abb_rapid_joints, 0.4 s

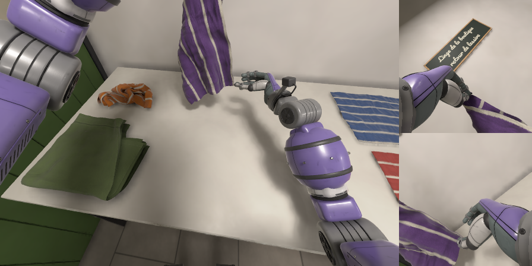R joints 45 22 -9 106 31 -39 77, 637 -145 972, 54 80 -25, 83 -56 0, 41, tips 15 21 124, 21 75 125, 4 78 125, -13 76 122. L joints 112 12 -42 84 28 -61 12, 695 -20 1306, 77 -12 -62, -50 49 -71, 0, tips 14 -49 121, 22 -55 125, 5 -52 124, -13 -50 121. Torso joints 406. Base. Head 0 52. Camera 170 0 1279, 62 0 -79, 0 -100 0
T_ROB_R: MoveAbsJ [45.0,22.0,-8.8,105.5,31.0,-39.2,77.3], vmax, fine, tool0;
T_ROB_R: g_MoveTo 40.5;
T_ROB_R: Set_thumb [15.3,20.9,123.9];
T_ROB_R: Set_index [20.6,75.0,125.2];
T_ROB_R: Set_middle [4.1,78.0,125.4];
T_ROB_R: Set_ring [-12.5,76.4,121.5];
T_ROB_L: MoveAbsJ [112.3,12.4,-41.9,84.4,28.4,-61.0,12.4], vmax, fine, tool0;
T_ROB_L: g_MoveTo 0.0;
T_ROB_L: Set_thumb [14.4,-48.9,120.9];
T_ROB_L: Set_index [21.8,-55.2,125.4];
T_ROB_L: Set_middle [4.8,-51.9,123.8];
T_ROB_L: Set_ring [-12.6,-49.8,121.5];
Set_torso [406.2];
Set_base [0.0,0.0,0.0];
Set_head [0.0,52.0];

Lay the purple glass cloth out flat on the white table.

T_ROB_R: MoveAbsJ [47.8,17.2,-11.0,101.0,26.7,-38.3,76.8], vmax, fine, tool0;
T_ROB_R: g_MoveTo 33.2;
T_ROB_R: Set_thumb [15.2,25.3,123.7];
T_ROB_R: Set_index [20.6,70.4,124.9];
T_ROB_R: Set_middle [4.1,74.2,125.2];
T_ROB_R: Set_ring [-12.5,72.4,121.5];
T_ROB_L: MoveAbsJ [112.3,12.4,-41.8,84.4,28.4,-61.0,12.4], vmax, fine, tool0;
T_ROB_L: Set_thumb [20.1,-78.7,101.5];
T_ROB_L: Set_index [19.2,-31.2,113.2];
T_ROB_L: Set_middle [5.0,-43.1,119.2];
T_ROB_L: Set_ring [-12.6,-49.7,121.5];
Set_head [0.0,52.1];
